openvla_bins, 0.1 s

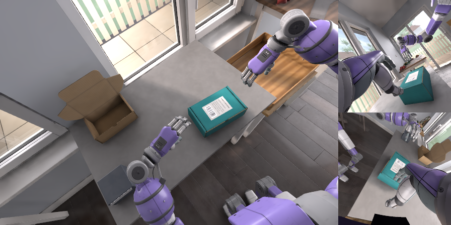R 368 -143 710, 29 34 89, -83 55 6, 68, tips 15 6 125, 21 88 125, 4 88 125, -13 88 121. L 54 73 658, 58 -24 78, -33 80 50, 67, tips 15 -6 124, 21 -88 125, 4 -88 126, -12 -88 122. Base. Camera 795, -14 -44 -89

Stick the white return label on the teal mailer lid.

129 127 127 128 128 128 181 128 128 128 128 128 128 128 128 128 128 128 128 128 128 128 128 128 128 178 128 128 128 128 128 128 128 128 128 128 128 128 128 128 128
